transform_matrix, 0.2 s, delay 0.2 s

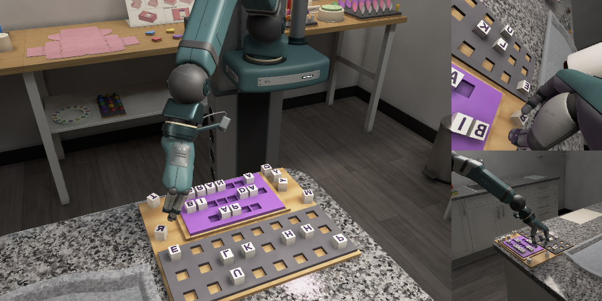R 568 -404 64, -17 -22 -96, 95 -28 -11, 15, tips 15 25 124, 15 68 126, 6 43 74. Base. Camera 1143 -484 561, -80 26 -54, 31 95 0
matrix: 0.248 0.953 -0.174 0.568 0.934 -0.283 -0.216 -0.404 -0.255 -0.109 -0.961 0.064; gripper: 0.015; thumb: 0.015 0.025 0.124; index: 0.015 0.068 0.126; middle: 0.006 0.043 0.074
base: 0.000 0.000 0.000

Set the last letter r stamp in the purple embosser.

matrix: 0.446 0.863 -0.236 0.587 0.888 -0.460 -0.001 -0.435 -0.109 -0.209 -0.972 0.059; index: 0.016 0.068 0.126
